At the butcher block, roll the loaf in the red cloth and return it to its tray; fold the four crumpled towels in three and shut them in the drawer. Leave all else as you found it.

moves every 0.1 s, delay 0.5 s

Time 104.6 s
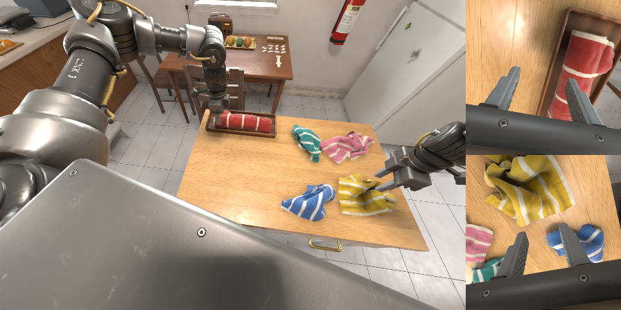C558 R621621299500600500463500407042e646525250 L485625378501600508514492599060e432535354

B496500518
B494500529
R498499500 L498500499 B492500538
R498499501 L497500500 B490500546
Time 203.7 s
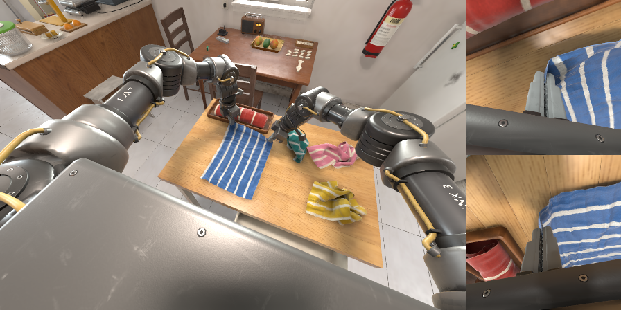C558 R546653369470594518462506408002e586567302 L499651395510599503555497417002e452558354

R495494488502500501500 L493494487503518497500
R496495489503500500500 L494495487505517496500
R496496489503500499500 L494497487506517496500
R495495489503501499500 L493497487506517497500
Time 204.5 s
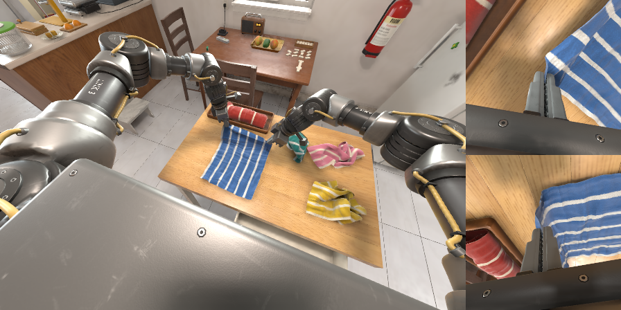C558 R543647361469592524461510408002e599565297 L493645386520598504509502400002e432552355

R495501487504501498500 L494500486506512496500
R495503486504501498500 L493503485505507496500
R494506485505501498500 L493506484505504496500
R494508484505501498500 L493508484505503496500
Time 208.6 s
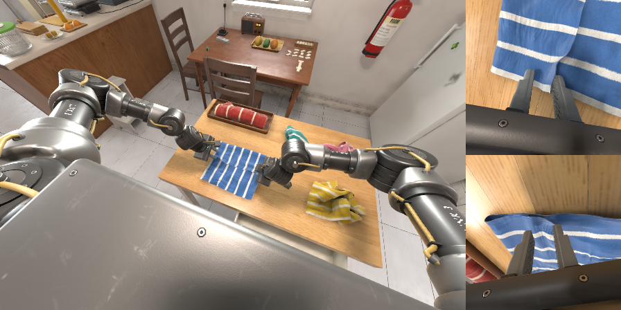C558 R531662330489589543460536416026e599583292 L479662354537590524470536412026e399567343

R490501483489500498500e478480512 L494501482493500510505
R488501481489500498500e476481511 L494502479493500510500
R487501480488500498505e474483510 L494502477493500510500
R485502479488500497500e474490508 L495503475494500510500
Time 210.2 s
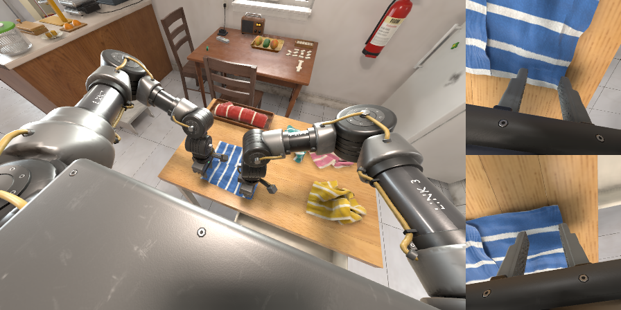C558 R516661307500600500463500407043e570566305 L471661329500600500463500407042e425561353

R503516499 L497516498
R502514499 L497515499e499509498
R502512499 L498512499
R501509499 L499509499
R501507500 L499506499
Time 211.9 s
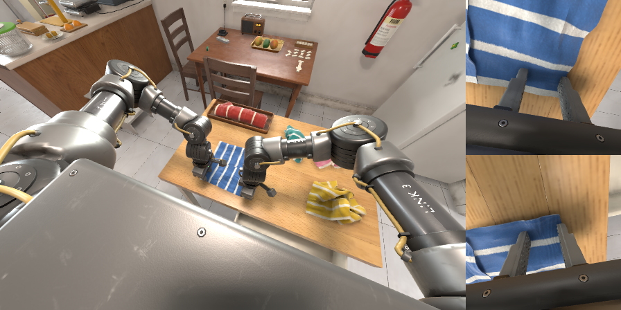C558 R517669307500600500463500407037e571572304 L470669328500600500463500407041e424567352

hold
hold
R500503500500501499495 L500502500500500500494
hold
hold
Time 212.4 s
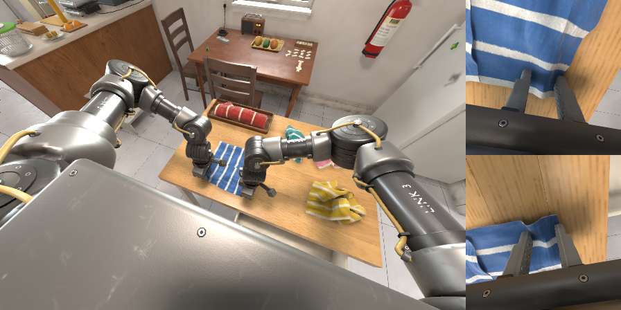C558 R517669307500600500463500407031e571572304 L470669328500600500463500407032e424567353

hold
R501503500500500500494 L500502501500500500495
hold
hold
hold
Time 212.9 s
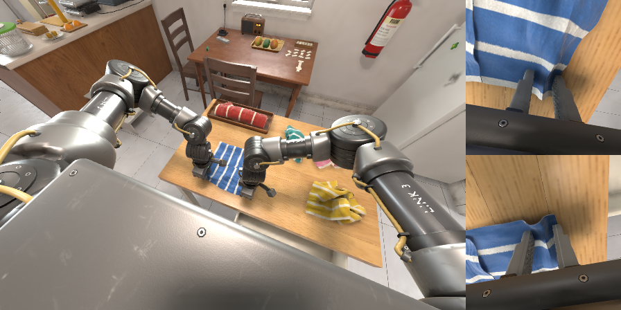C558 R517669307500600500462500407026e570572304 L470669328500600500463500407026e424567353

R501503501500500500495 L500502500500500500494
hold
hold
hold
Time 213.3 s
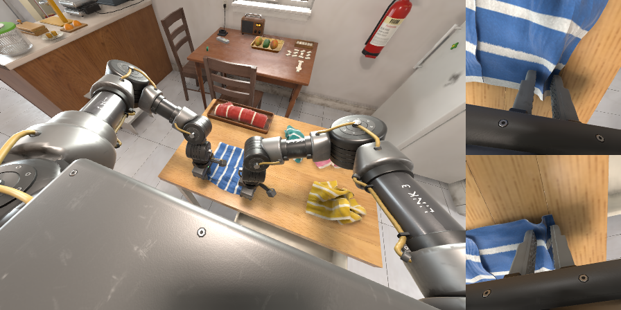C557 R517669307500600500462500407021e571572304 L470669328500600500463500407021e424567353

R501503500500500500495 L500502501500500500495
hold
hold
hold
R501503500500500500496 L500502500500500500497
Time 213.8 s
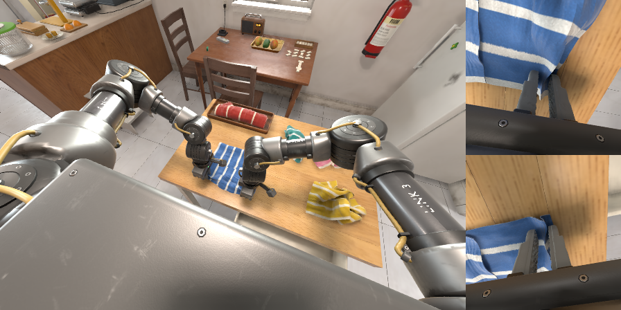C557 R517669307500600500463500407016e571572304 L470669328500600500463500407015e424567353

hold
hold
hold
L500502500500500500495
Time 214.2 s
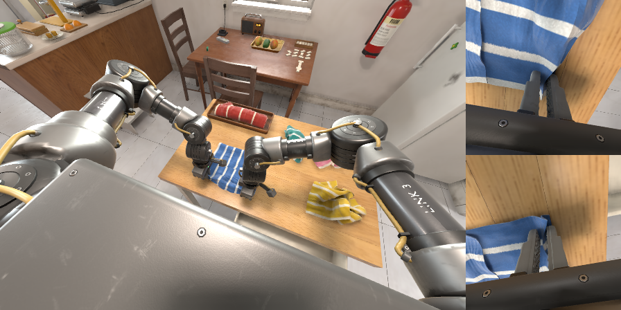C558 R517669307500600500463500407011e571572304 L470669328500600500463500407010e424567353

hold
hold
hold
hold
hold
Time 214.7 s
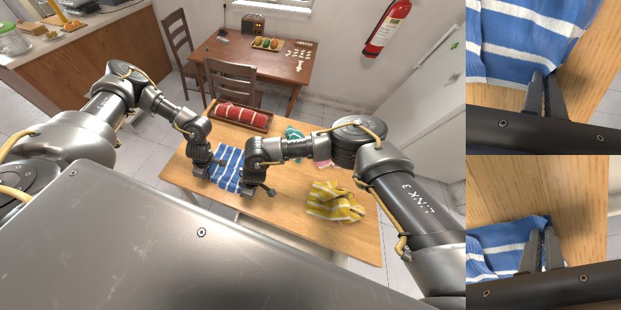C558 R517669306500600500463500407006e571572304 L470669328500600500463500407002e424567352

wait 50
R501499501500500501500 L500498501499500501500
R501494501499500502500 L500493501
R501489502499500503500 L501489502498500501500
R501486502499500503495 L501487501
R501485503500500503500 L501487502498500501500
R502485504499500503500 L501487502498500501500
R502485505498500504500 L502486506497500501500
R503484508498500505500 L503485507496500501500
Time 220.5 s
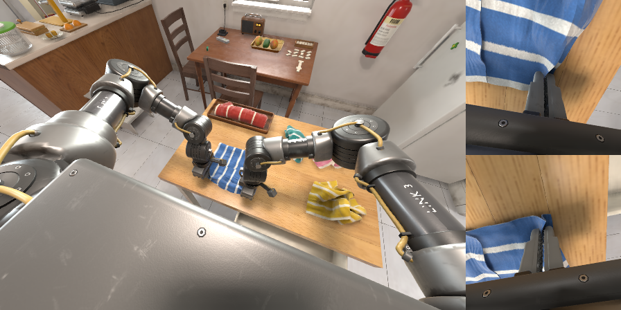C558 R518668306499600500463499407005e572571304 L470668328500600500463500407002e424566352

R505483511498500505500 L504484510496500502500
R506482514497500505500e514484500 L505484512496500502500
R507483515497500505500e515486499 L505485514496500502500
R507485516497500505500e513488499 L505487515496500501500
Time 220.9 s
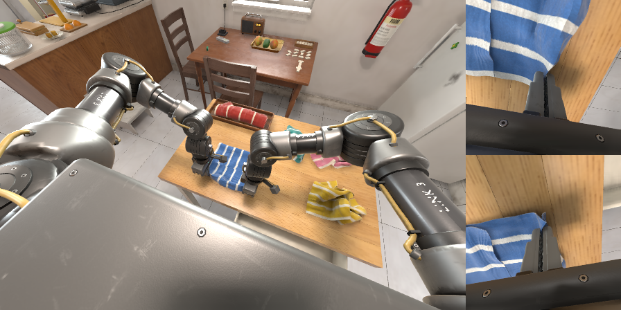C558 R518662308494600499463496407003e578567304 L470662329499600497463497407002e424561353

R507489516497500505500 L505490515495500502500
R507492518497500505500 L506493515495500502500
R508493518497500505500 L507495515495500502500
R508495519497500505500 L507495516496500502500
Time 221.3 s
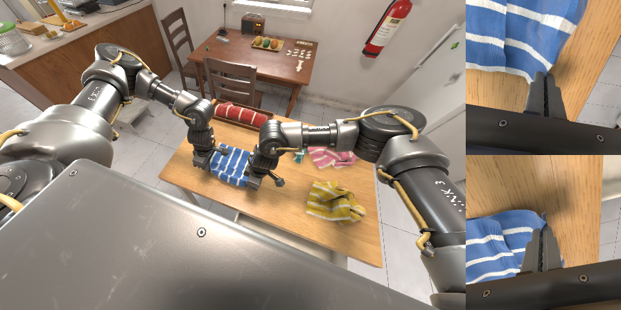C558 R519656311489599496463492407003e582564303 L471657332497600492463492407002e424557354

R508495519498500505500 L507496517495500502500
R507497519498500505500 L507498517495500502500
R507500518498500504500 L506501516496500502500
R507504518498500503500 L506503516496500502500
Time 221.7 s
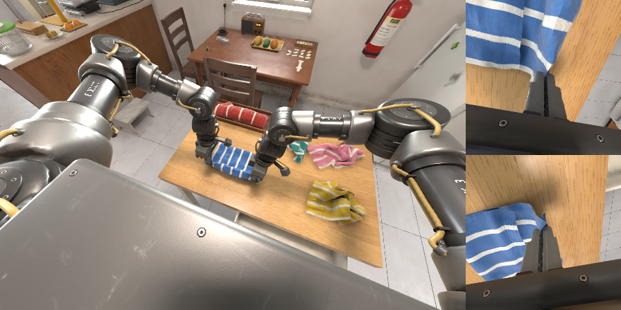C558 R522651318482598492464486408003e587560303 L474653338494599486463485408002e426553354

R507508517498500503500 L506506516496500502500e517501500
R507510517499500504500 L506508516496500501500e519502502
R507511516499500504500 L506509515496500501500e518506501
R507512515499500503500 L506509513496500502500e519506499
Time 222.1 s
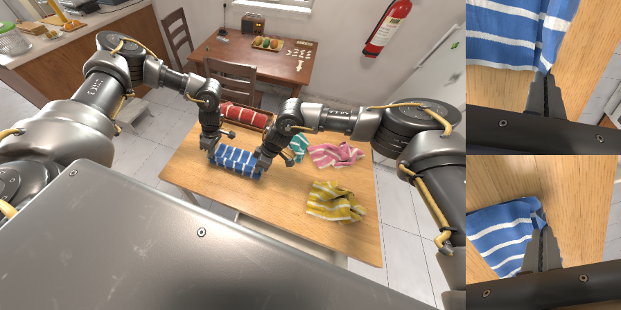C558 R525649325476596489465480408002e590559302 L476651344492598480464478409002e430551355

R506512514499500502500 L505510512e519508501
R505511513499500502500 L505510511498500501500
R504511511 L504510511498500501500
R504511510499500502500 L504510510498500501500
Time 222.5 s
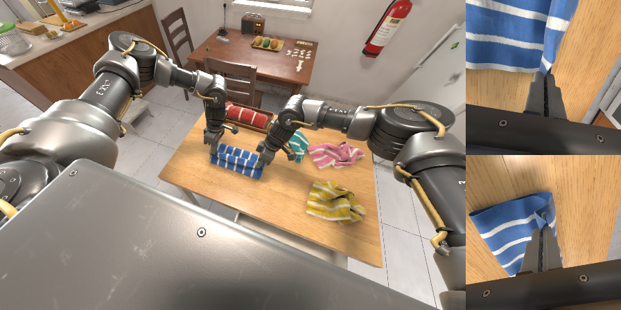C558 R528652332471595486466476409002e589561302 L479653351490596475464473411002e437552355

R504512509 L503510509498500501500
R504513509499500502500 L503511508498500501500
R503514508 L503512507497500501500
R502512506500500501500 L502512506
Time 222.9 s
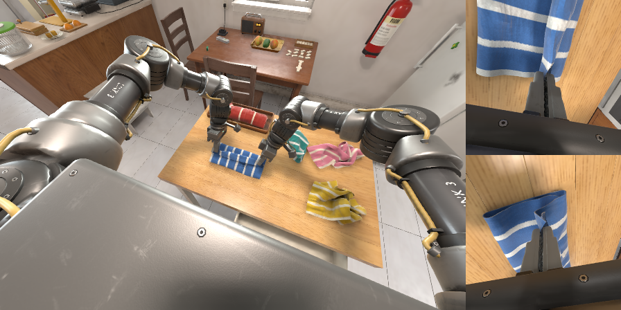C558 R530656338468593485467474409002e586564303 L481657356488595471465468412002e443555355

R501508504500500501500 L501508504498500501500
hold
hold
hold
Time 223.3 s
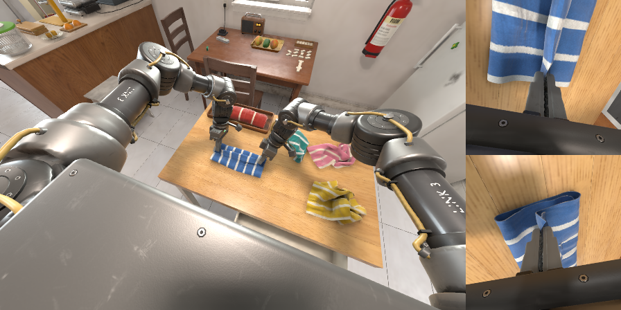C558 R532661341466592484468472410002e581567303 L482661359487594468465465413002e449558355

hold
R501500500
hold
hold
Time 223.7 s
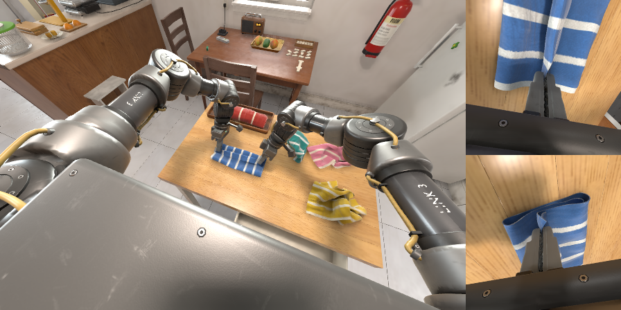C558 R532664343464592483468471410002e578570303 L483664361486593465466462414002e454561354

hold
R501500500500500500510 L500500500500500500510
R501500500500500500506 L500500500500500500507
hold
hold
